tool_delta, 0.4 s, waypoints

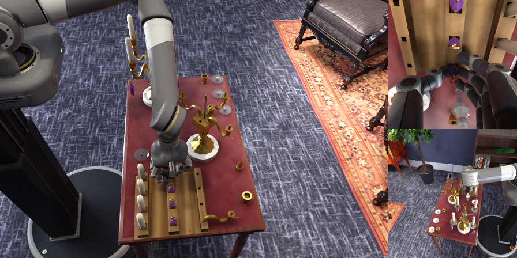R -62 860 507, -2 100 0, -99 -2 -10, 16, tips 0 -19 175, 30 16 177, 0 20 178, -30 16 177. Base. Camera 917, 2 78 63, 100 -2 0

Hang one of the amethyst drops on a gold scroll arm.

R501491460500500499486t500503499i500500501m500496499r500498499 B500500500
